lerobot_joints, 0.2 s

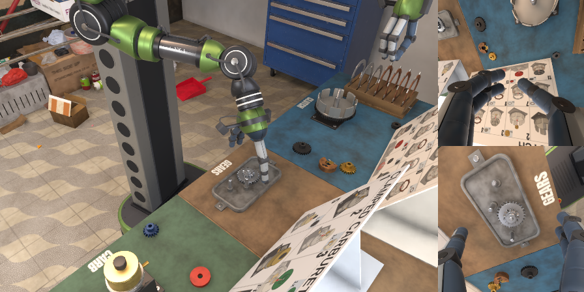R joints -13 -14 100 -32 -60 -125, 422 -196 79, 0 0 -100, -84 54 0, 126, tips 0 -74 146, 12 73 147, -12 73 147. L joints -7 24 86 -21 -94 -112, 636 156 263, 1 -29 -96, 45 86 -26, 18, tips 0 18 145, 12 -17 146, -12 -17 146. Torso joints 814. Base. Camera 686 -754 656, -40 64 -66, 85 53 -1
{"right_j1.pos": -12.9, "right_j2.pos": -13.7, "right_j3.pos": 99.8, "right_j4.pos": -32.1, "right_j5.pos": -59.8, "right_j6.pos": -124.6, "right_grip.pos": 100, "right_thumb_x.pos": 0.0, "right_thumb_y.pos": -74.0, "right_thumb_z.pos": 145.6, "right_index_x.pos": 11.5, "right_index_y.pos": 72.9, "right_index_z.pos": 146.7, "right_middle_x.pos": -11.5, "right_middle_y.pos": 73.4, "right_middle_z.pos": 146.7, "left_j1.pos": -6.6, "left_j2.pos": 24.3, "left_j3.pos": 86.4, "left_j4.pos": -21.0, "left_j5.pos": -94.3, "left_j6.pos": -111.8, "left_grip.pos": 14, "left_thumb_x.pos": 0.0, "left_thumb_y.pos": 18.2, "left_thumb_z.pos": 145.3, "left_index_x.pos": 11.5, "left_index_y.pos": -16.8, "left_index_z.pos": 146.3, "left_middle_x.pos": -11.5, "left_middle_y.pos": -16.7, "left_middle_z.pos": 146.3, "t1.pos": 814.5, "forward.pos": 0.0, "left.pos": 0.0, "turn_left.pos": 0.0}

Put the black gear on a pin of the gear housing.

{"right_j1.pos": -14.2, "right_j2.pos": -13.1, "right_j3.pos": 100.2, "right_j4.pos": -32.4, "right_j5.pos": -61.1, "right_j6.pos": -123.8, "right_grip.pos": 95, "right_thumb_x.pos": 0.0, "right_thumb_y.pos": -65.9, "right_thumb_z.pos": 145.6, "right_index_x.pos": 11.5, "right_index_y.pos": 64.9, "right_index_z.pos": 146.7, "right_middle_x.pos": -11.5, "right_middle_y.pos": 65.3, "right_middle_z.pos": 146.8, "left_j1.pos": -6.6, "left_j2.pos": 24.3, "left_j3.pos": 86.4, "left_j4.pos": -21.0, "left_j5.pos": -94.3, "left_j6.pos": -111.8, "left_grip.pos": 14, "left_thumb_x.pos": 0.0, "left_thumb_y.pos": 17.7, "left_thumb_z.pos": 145.4, "left_index_x.pos": 11.5, "left_index_y.pos": -16.6, "left_index_z.pos": 146.5, "left_middle_x.pos": -11.5, "left_middle_y.pos": -16.6, "left_middle_z.pos": 146.5, "t1.pos": 814.5, "forward.pos": 0.0, "left.pos": 0.0, "turn_left.pos": 0.0}
